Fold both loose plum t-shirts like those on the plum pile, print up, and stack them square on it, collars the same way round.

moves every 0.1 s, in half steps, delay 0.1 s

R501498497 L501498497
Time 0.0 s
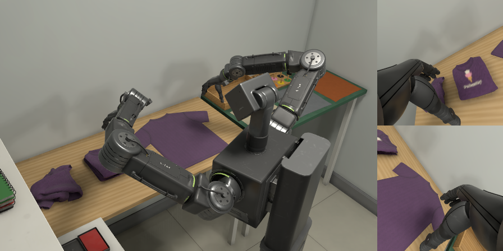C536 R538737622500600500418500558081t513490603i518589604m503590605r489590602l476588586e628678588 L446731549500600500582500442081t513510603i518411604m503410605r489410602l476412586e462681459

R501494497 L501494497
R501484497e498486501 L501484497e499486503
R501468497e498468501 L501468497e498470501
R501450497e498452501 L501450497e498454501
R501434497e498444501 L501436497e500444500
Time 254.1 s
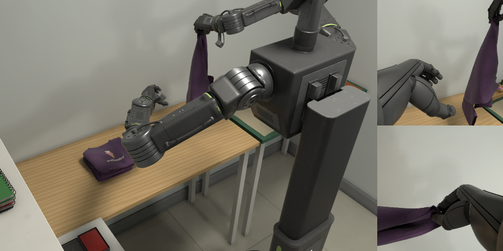C536 R521663624493572569411465528000t514537603i516549606m503547605r490541602l477543592e613625620 L484709575557557559548535420056t512495604i518426605m503427605r490426602l477424591e479675458

R474502497542490477500e444458467
R474502497543490479500e448472472
R476504496541490480500e449484474
R476504496541490480500
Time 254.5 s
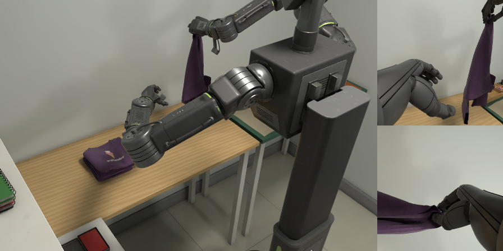C536 R516664624497553585405472514000t514537603i516549606m503547605r490541602l477543592e604618615 L484709574557557559548535420056t512495604i518426605m503427605r490426602l477424591e479675458

R476504496541490480500
R476504496540492481500
R477502498540492481500
R479502497538492482500
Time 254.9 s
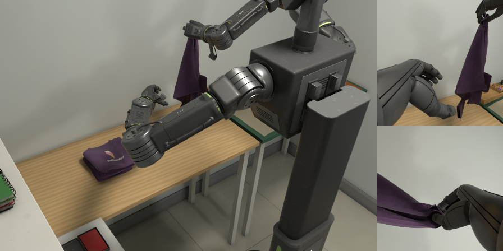C536 R512664624498536593402480505000t515537603i516549606m503547605r490541602l477543592e597617611 L484709575557557559548535420056t512495604i518426605m503427605r490426602l477424591e479675458

R479502499536492482500
R481504498534492483500e464498475
R482504500532492484500e465496475
R484502499531492485500
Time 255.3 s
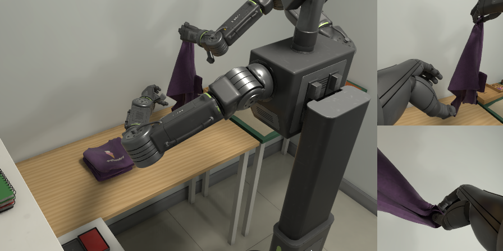C536 R507664624496515599400491497000t515537603i516550606m503547605r490541602l477543592e591617608 L484709575557557559548535420056t512495604i518426605m503427605r490426602l477424591e479675458

R486502498529494486500
R490502498520496490500
hold
hold
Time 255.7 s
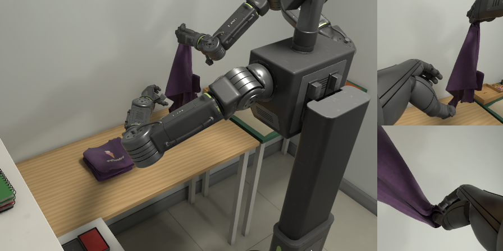C536 R505664624494501600400499494000t515537603i516550606m503547605r490541602l477543592e587616604 L484709574557557559548535420056t512495604i518426605m503427605r490426602l477424591e479675458

R504498498
hold
hold
hold
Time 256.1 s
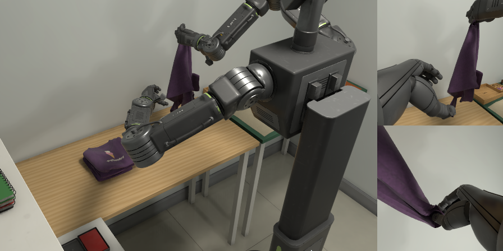C536 R504664624493500600400499493000t515537603i516550606m503547605r490541602l477543592e586616604 L484709575557557559548535420056t512495604i518426605m503427605r490426602l477424591e479675458

hold
hold
R504498500
hold
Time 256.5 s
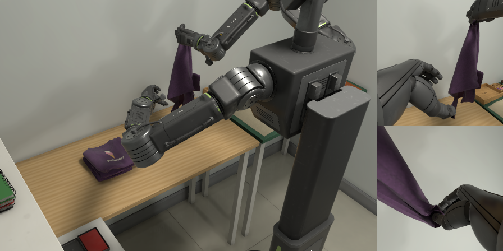C536 R504664624493500600400499493000t515537603i516550606m503547605r490541602l477543592e586616604 L484709574557557559548535420056t512495604i518426605m503427605r490426602l477424591e479675458

hold
hold
hold
hold
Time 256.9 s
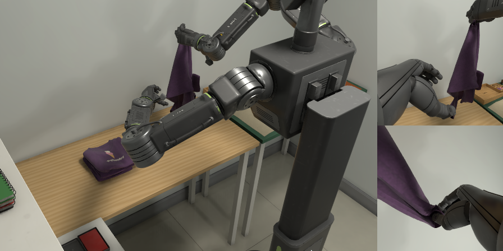C536 R504664624493500600400499493000t515537603i516550606m503547605r490541602l477543592e586616604 L484709575557557559548535420056t512495604i518426605m503427605r490426602l477424591e479675458

hold
hold
hold
hold
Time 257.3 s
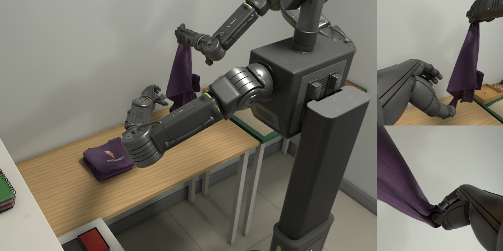C536 R504664624493500600400499493000t515537603i516550606m503547605r490541602l477543592e586616604 L484709574557557559548535420056t512495604i518426605m503427605r490426602l477424591e479675458

hold
hold
hold
hold
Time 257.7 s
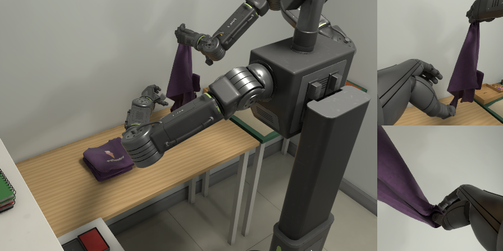C536 R504664624493500600400499493000t515537603i516550606m503547605r490541602l477543592e586616604 L484709574557557559548535420056t512495604i518426605m503427605r490426602l477424591e479675458

hold
hold
hold
hold
hold
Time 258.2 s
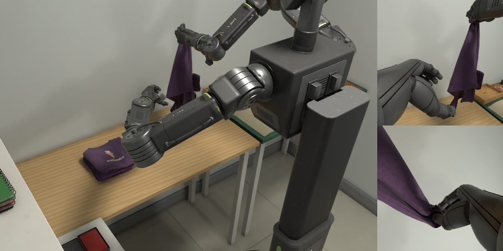C536 R504664624493500600400499493000t515537603i516550606m503547605r490541602l477543592e586616604 L484709574557557559548535420056t512495604i518426605m503427605r490426602l477424591e479675458

hold
hold
hold
hold
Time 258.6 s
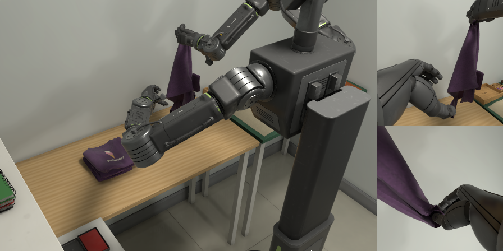C536 R504664624493500600400499493000t515537603i516550606m503547605r490541602l477543592e586616604 L484709574557557559548535420056t512495604i518426605m503427605r490426602l477424591e479675458

hold
hold
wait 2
R497498508502500499500
R491498518e503516510
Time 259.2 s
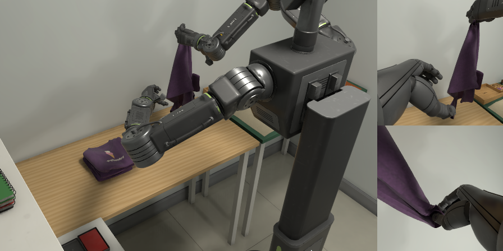C536 R504664624493500600400499493000t515537603i516550606m503547605r490541602l477543592e586616604 L484709574557557559548535420056t512495604i518426605m503427605r490426602l477424591e479675458

R485498525e502524513
R483498528500498500500e506528517
R483500528e505528515
R485500528e504526513
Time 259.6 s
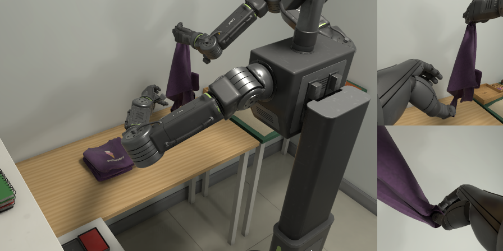C536 R502664627493500600400500493000t515537603i516550606m503547605r490541602l477543592e586619606 L484709574557557559548535420056t512495604i518426605m503427605r490426602l477424591e479675458

R490498520e503520510
R496498511
hold
hold
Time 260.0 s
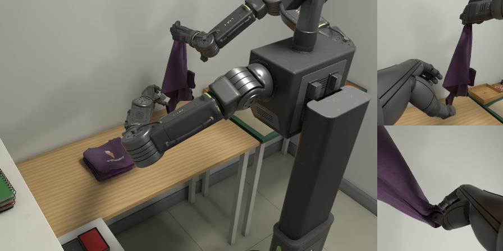C536 R499664631493500600400500493000t515537603i516550606m503547605r490541602l477543592e587622607 L484709575557557559548535420056t512495604i518426605m503427605r490426602l477424591e479675458

hold
hold
hold
hold
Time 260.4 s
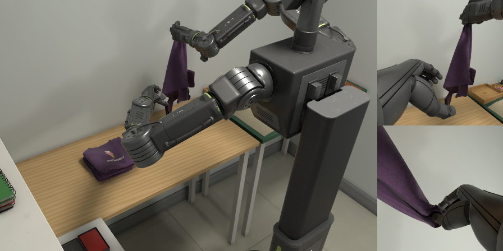C536 R499664631492500600400500492000t515537603i516550606m503547605r490541602l477543592e587622607 L484709574557557559548535420056t512495604i518426605m503427605r490426602l477424591e479675458

R504498498e506524513
R503498496e520564532
Re534608548
R504498503502500499500e535636545
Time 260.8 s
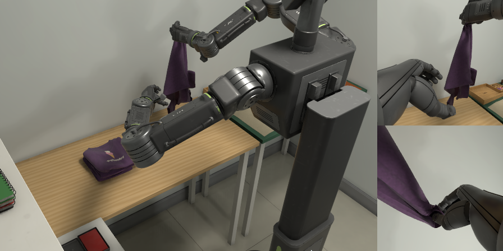C536 R499664631492500600400500492000t515537603i516550606m503548605r490541602l477543592e588625609 L484709574557557559548535420056t512495604i518426605m503427605r490426602l477424591e479675458

Re537650535 Le499500503
R507498505e533658517
Re527658500
Re518656482
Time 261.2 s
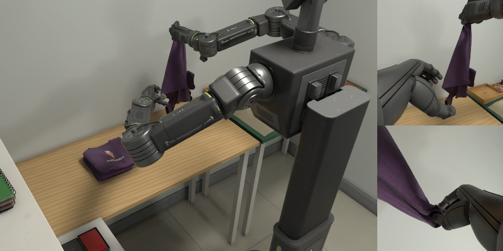C536 R499664631492501600400501492000t515537603i516550606m503548605r490541602l477543592e594646615 L484709575557557559548535420056t512495604i518426605m503427605r490426602l477424591e479675458

R507498501e511656463
Re502654445
R506498504e495648427
R506498504e487640409
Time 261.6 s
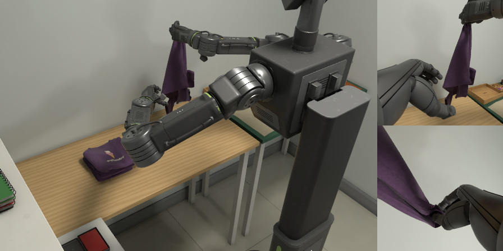C536 R499664631492501600400501492000t515537603i516550606m503548605r490541602l477543592e596670611 L484709574557557559548535420056t512495604i518426605m503427605r490426602l477424591e479675458

Re478628391
R507500501e469616377
R508500503e472586391
R508502503e479552426
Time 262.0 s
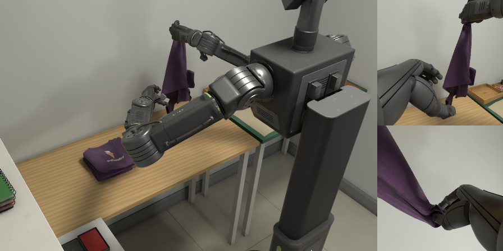C536 R499664631492500600400501492000t515537603i516550606m503547605r490541602l477543592e593691596 L484709574557557559548535420056t512495604i518426605m503427605r490426602l477424591e479675458

hold
hold
hold
hold
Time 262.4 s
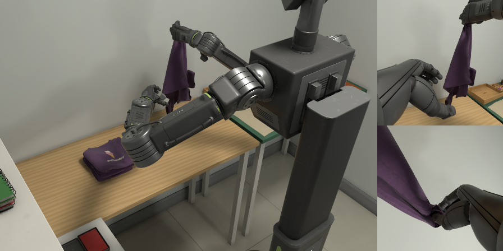C536 R499664631492500600400501492000t515537603i516550606m503547605r490541602l477543592e591698587 L484709574557557559548535420056t512495604i518426605m503427605r490426602l477424591e479675459

hold
hold
hold
hold
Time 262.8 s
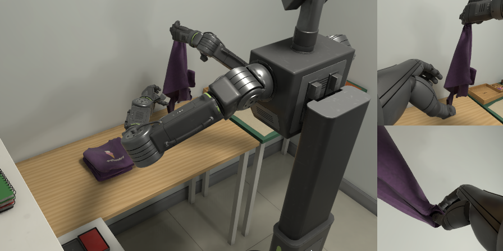C536 R499664631492499600400501492000t515537603i516550606m503547605r490541602l477543592e591698587 L484709574557557559548535420056t512495604i518426605m503427605r490426602l477424591e479675458

hold
hold
hold
R504498498503502501500 L511500499500492496500
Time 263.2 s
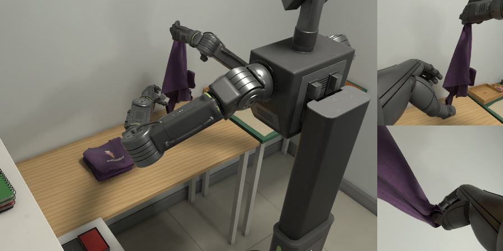C536 R499664631492500600400501492000t515537603i516550606m503547605r490541602l477543592e591698587 L484709575557557559548535420056t512495604i518426605m503427605r490426602l477424591e479675458

R503498496504504500500e497492508 L518502500497484490500
R500498496507508501500e496488511 L524504499497478486500
R500498496507508501500 L527506500498474483500
R499498498510508502500e495486512 L530506501500472482500
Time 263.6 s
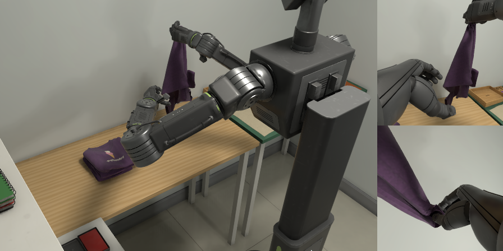C536 R499664631495497600400501495000t515537603i516550606m503547605r490541602l477543592e591697588 L486709575555555563556532424056t512495604i518426605m503427605r490426602l477424591e479674458

R500500496510508502500e495486512 L532508502499470480500e495498504
R500500496510510502500 L533506504499470480500
R500500496511510499500e492484511 L534506506498468479500
R498500496511510499500e490482512 L534508506498466479500
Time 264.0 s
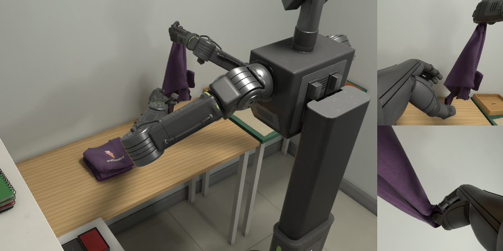C536 R499664630500492600400500500000t515537603i516550606m503547605r490541602l477543592e590695589 L491710576550549571571525434056t512495604i518426605m503427605r490426602l477424591e479674458

R498500496512510501500 L537510507498466477500
R499500498512510501500e489482510 L537510507498464477500
R498498496512512501500e487480511 L537510508498464477500t500499500i500501500l500501500
R499500498512512501500 L540510509501462479500
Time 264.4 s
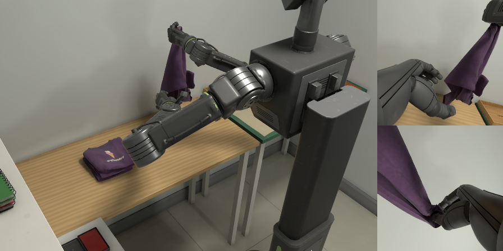C536 R498664630505486599400500505000t515537603i516550606m503547605r490541602l477543592e589693591 L495712577541544580585514449056t512495604i518426605m503427605r490426602l477424591e479677460

R498500496511512499500e486480509 L541510511506462484500t500498500r500501500
R498500496513510498500 L539510512508460489500t500499500m500501500
R498498496513510498500e486478509 L540510514510458493500t500499500i500501500l500501500
R500500496513510498500 L538508515510458493500r500501500
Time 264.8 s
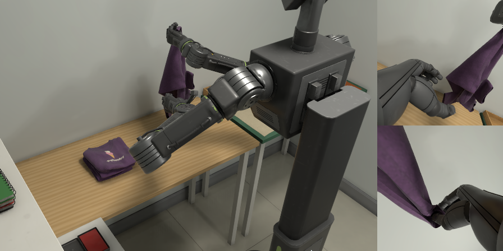C536 R497664630511479597401500512000t515537603i516550606m503547605r490541602l477543592e587690592 L501713579527539588594507468054t512494604i518427605m503427605r490427602l477425591e483686464

R501500497511510499500e486478507 L539508516510460493500t500499500r500501500
R501500497511510499500 L537508516510462493500i500501500m500501500
R499500498510510497500e484476508 L537508517510462493500t500499500r500501500l500501500e575578544
R499500498510510497500 L535508516509464496500e588580539
